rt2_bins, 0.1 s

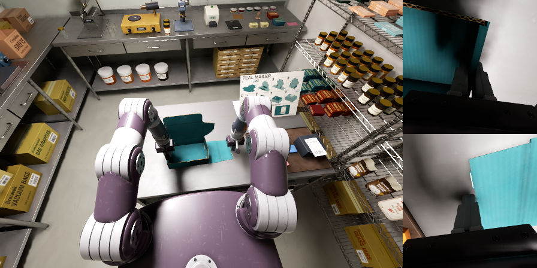R 468 -271 12, 0 0 -100, 0 100 0, 0. L 465 121 47, 0 0 -100, -2 100 0, 13. Base. Head -8 56. Camera 11 -11 901, 55 -8 -83, -14 -99 0

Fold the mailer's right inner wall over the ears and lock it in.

0 128 129 128 128 128 128 255 128 128 128 128 128 128 254 128 128 128 128 128
